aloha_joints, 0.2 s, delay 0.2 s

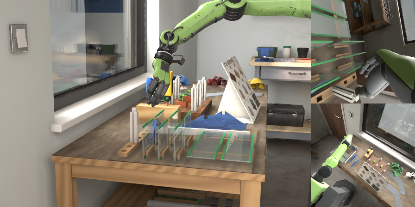R joints -54 96 45 35 57, 338 -778 180, 6 -52 -85, 90 39 -17, 34, tips 15 22 125, 24 71 126, 6 71 125, -10 40 66. Torso joints 765. Base. Camera 1767 -528 451, -97 -16 -19, -16 99 0
[-0.944, 1.673, 0.782, 0.607, 0.987, 0.36, 0.015, 0.022, 0.125, 0.024, 0.071, 0.126, 0.006, 0.071, 0.125, -0.010, 0.040, 0.066, 0.765, 0.000, 0.000, 0.000]

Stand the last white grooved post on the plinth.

[-0.939, 1.671, 0.795, 0.394, 1.204, 0.36, 0.015, 0.021, 0.125, 0.024, 0.072, 0.126, 0.006, 0.071, 0.125, -0.010, 0.040, 0.066, 0.765, 0.000, 0.000, 0.000]
